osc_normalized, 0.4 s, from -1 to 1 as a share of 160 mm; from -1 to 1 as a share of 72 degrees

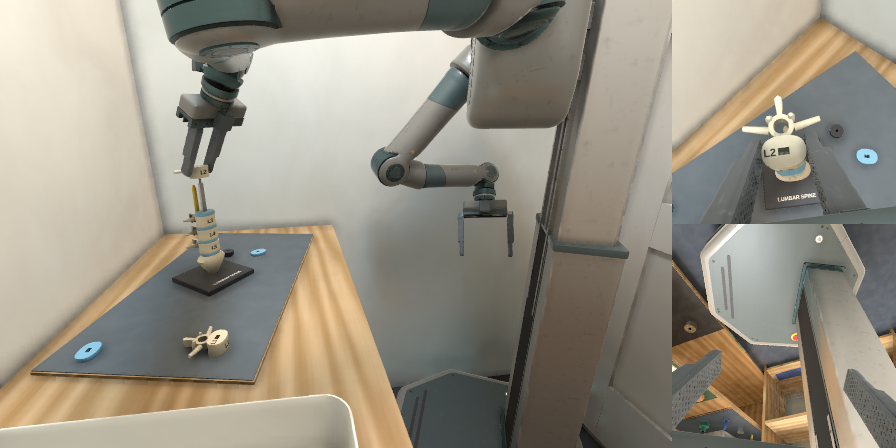R 45 -220 767, -10 52 -85, -99 0 12, 128. L 681 275 1083, 53 -9 -84, -18 -98 0, 44. Base. Camera 111 863 1192, 36 -88 -31, -93 -37 -2

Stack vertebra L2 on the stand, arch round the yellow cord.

[0.000, 0.000, 0.000, 0.000, 0.000, 0.000, -1.00, -0.006, -0.001, -0.054, 0.000, 0.000, 0.000, 0.47, 0.000, 0.000, 0.000]
